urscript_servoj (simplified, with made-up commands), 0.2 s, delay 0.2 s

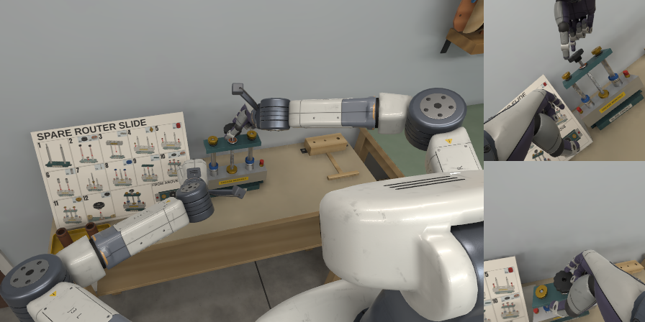R joints 107 18 -113 83 -121 50 -54, 718 7 273, 30 52 -80, 87 -49 1, 42, tips 15 7 125, 12 84 126, 7 43 74, -10 40 66, -22 39 60. L joints 68 43 -81 112 13 -65 76, 627 123 167, 43 -5 -90, -90 9 -43, 46, tips 15 -5 125, 15 -88 125, 6 -43 74, -10 -40 66, -21 -39 59. Torso joints 682. Base. Camera -32 203 890, 69 -21 -70, -26 -97 4
right: servoj([1.8735, 0.3097, -1.9741, 1.4404, -2.1148, 0.8721, -0.9447])
right: rq_move(143)
right: set_thumb([0.015, 0.007, 0.125])
right: set_index([0.012, 0.084, 0.126])
right: set_middle([0.007, 0.043, 0.074])
right: set_ring([-0.010, 0.040, 0.066])
right: set_little([-0.022, 0.039, 0.060])
left: servoj([1.1822, 0.7589, -1.4204, 1.9570, 0.2285, -1.1312, 1.3321])
left: rq_move(133)
left: set_thumb([0.015, -0.005, 0.125])
left: set_index([0.015, -0.088, 0.125])
left: set_middle([0.006, -0.043, 0.074])
left: set_ring([-0.010, -0.040, 0.066])
left: set_little([-0.021, -0.039, 0.059])
set_torso([0.682])
set_base([0.000, 0.000, 0.0000])

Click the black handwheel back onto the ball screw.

right: servoj([1.8274, 0.3072, -1.9825, 1.3818, -2.1268, 0.8258, -0.9727])
right: rq_move(142)
right: set_index([0.013, 0.086, 0.126])
right: set_ring([-0.010, 0.040, 0.065])
right: set_little([-0.021, 0.039, 0.060])
left: servoj([1.1816, 0.7596, -1.4206, 1.9586, 0.2268, -1.1318, 1.3329])
left: set_thumb([0.015, -0.005, 0.124])
left: set_middle([0.006, -0.044, 0.074])
set_base([0.000, 0.000, -0.0004])
